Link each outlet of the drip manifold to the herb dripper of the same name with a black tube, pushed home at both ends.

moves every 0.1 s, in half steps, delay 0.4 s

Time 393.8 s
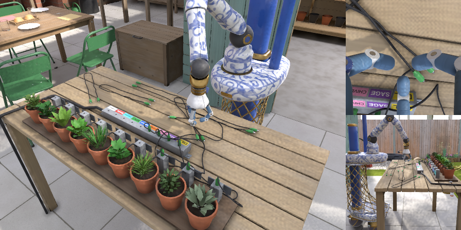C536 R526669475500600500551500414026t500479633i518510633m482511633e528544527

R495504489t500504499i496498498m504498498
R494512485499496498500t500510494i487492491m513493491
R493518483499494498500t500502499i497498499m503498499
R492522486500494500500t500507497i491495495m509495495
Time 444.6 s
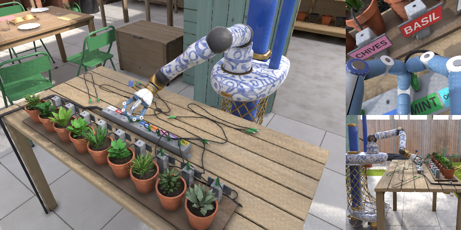C536 R450663477437547439483569570001t500496633i511506633m493505632e544581483

R504500502527498476500i496499497m503497497
R507502503527498476500m503497498
R507502503527498476500t500504498i496499498
R505502504529496475500
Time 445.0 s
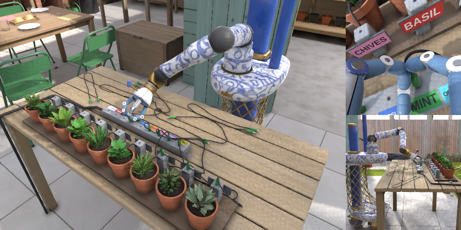C536 R451663477442556442487565575001t500496633i512506633m493505632e546580482

R505502504529496475500
R504504502527498476500m503497498
R504506502527498476500
R504508502526496474500
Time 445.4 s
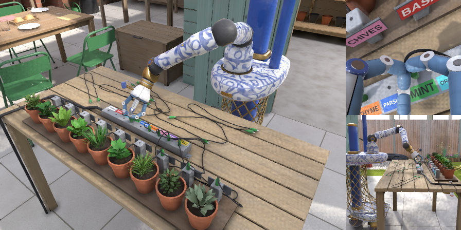C536 R453663478456578455497548587002t500496633i512505632m493505633e547573484

R504508502527496473500
R501510502527498476500m502498498
R500512500527498476500
R497512500527498476500
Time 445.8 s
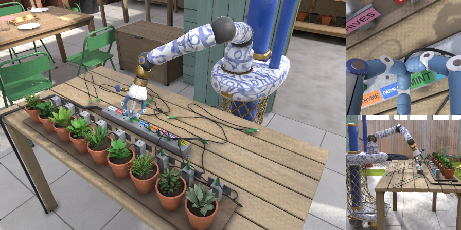C536 R454664479473592471502530595002t500496633i512505632m493505633e545574485

R497514500525498477500i497499499
R498512501516498484500
R500510503
hold
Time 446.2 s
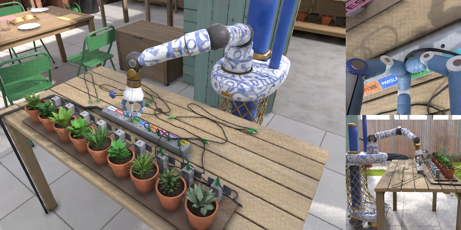C536 R455665479491599490504510599001t500496633i511505632m492506632e539582486

hold
hold
R500510500t500504497i495498498m504496497
R500512500t500509494i489495494m511492492
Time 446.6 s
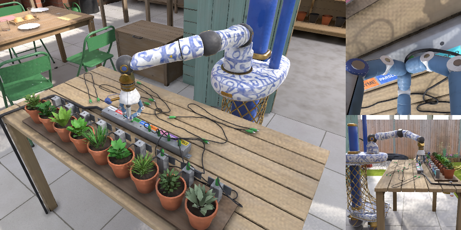C536 R455666480500600500504500600001t500496632i511506631m492506632e535586488

R501514502t500514489i482491487m517489485
R500514503t500516487i480489484m519488482
R498514501m519488482
R498516501i482490486
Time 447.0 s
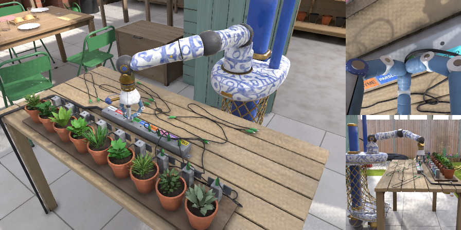C536 R455666480500600500504500600001t500497632i511506631m493506632e535586488

hold
hold
hold
hold
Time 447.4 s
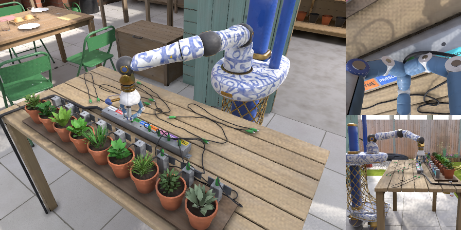C536 R455667479500600499504501600000t500498631i509505629m493505631e535586488

hold
hold
hold
hold
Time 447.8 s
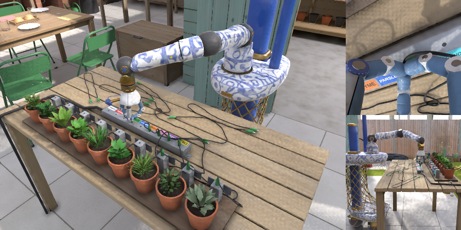C536 R455667479500600499504501600000t500498631i509504629m493505631e535586488

hold
hold
hold
hold
hold
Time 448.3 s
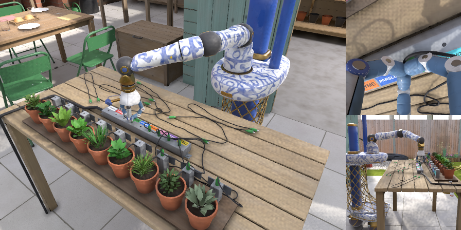C536 R455667479500600499504501600000t500498631i509504629m493505631e535586488

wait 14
R500514503
R500518503
R498520501
R498522501
R500524503
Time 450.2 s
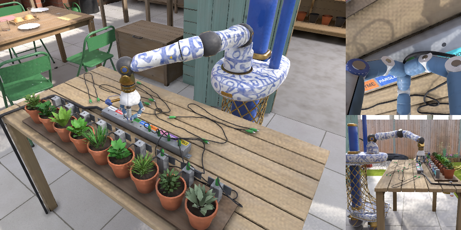C536 R455668480500600499504501600000t500498631i509505629m493505631e535586488

R498524504
hold
R501518504
hold
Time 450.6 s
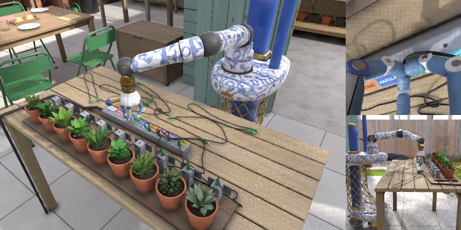C536 R455669479500600499504501600000t500498631i509504629m493504631e534587487

hold
R501514504t500512490i485492489m517490485
R500508503t500499497i495498497m505497494
R501504502t500484502i507505502m492505500
R500500500t500479502i512508504m486508502
R500498497t500478503i512511505m486509503
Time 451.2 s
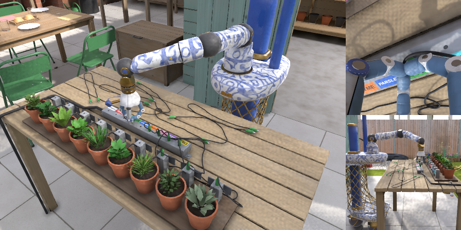C536 R455669479500600499504501600000t500498631i509504629m493504631e534587488

R500494500t500487501i511509504m491505502
R501488502t500497500i504503501m497502501
R502486503t500502500i500499500
R506480508
